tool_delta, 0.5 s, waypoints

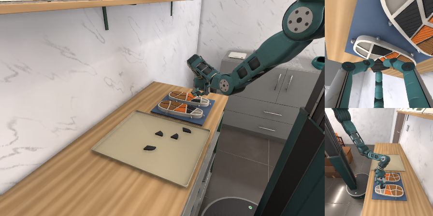R 223 528 1067, -5 88 47, -92 -22 33, 27, tips 0 -21 152, 18 10 151, -20 12 151. Base. Camera 622, 0 51 86, 100 -1 0

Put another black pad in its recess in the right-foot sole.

R476490539494534469485t500507498i494496497m507494496 B500500500
